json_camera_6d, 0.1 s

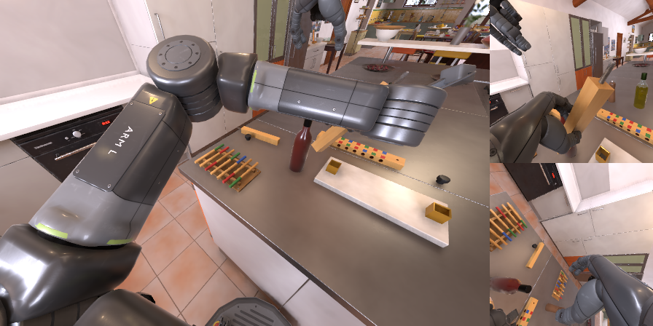R 162 -267 360, 44 33 83, -66 -50 56, 76, tips 15 1 124, 24 92 126, 6 92 125, -10 40 66, -21 39 59. L 267 -107 432, 43 26 86, 36 83 -43, 24, tips 16 -28 124, 25 -67 125, 5 -67 124, -10 -42 56, -22 -42 51. Base. Head 21 40. Camera 497, -2 -73 -68
{"right": {"position": [0.162, -0.267, 0.360], "rotation": [-0.603, 0.798, 0.000, -0.664, -0.501, 0.555], "gripper": 0.076, "thumb": [0.015, 0.001, 0.124], "index": [0.024, 0.092, 0.126], "middle": [0.006, 0.092, 0.125], "ring": [-0.010, 0.040, 0.066], "little": [-0.021, 0.039, 0.059]}, "left": {"position": [0.267, -0.107, 0.432], "rotation": [0.828, -0.494, -0.264, 0.358, 0.829, -0.429], "gripper": 0.024, "thumb": [0.016, -0.028, 0.124], "index": [0.025, -0.067, 0.125], "middle": [0.005, -0.067, 0.124], "ring": [-0.010, -0.042, 0.056], "little": [-0.022, -0.042, 0.051]}, "base": [0.000, 0.000, 0.000], "head": [0.366, 0.697]}

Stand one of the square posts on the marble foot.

{"right": {"position": [0.163, -0.268, 0.359], "rotation": [-0.602, 0.798, 0.000, -0.664, -0.501, 0.555], "gripper": 0.076, "thumb": [0.015, 0.002, 0.124], "index": [0.024, 0.092, 0.126], "middle": [0.006, 0.093, 0.125], "ring": [-0.010, 0.040, 0.067], "little": [-0.021, 0.039, 0.059]}, "left": {"position": [0.324, -0.106, 0.441], "rotation": [0.681, -0.682, -0.267, 0.535, 0.712, -0.455], "gripper": 0.009, "thumb": [0.019, -0.053, 0.115], "index": [0.023, -0.054, 0.121], "middle": [0.005, -0.056, 0.120], "ring": [-0.010, -0.043, 0.056], "little": [-0.021, -0.042, 0.051]}, "base": [0.000, 0.000, 0.000], "head": [0.366, 0.697]}
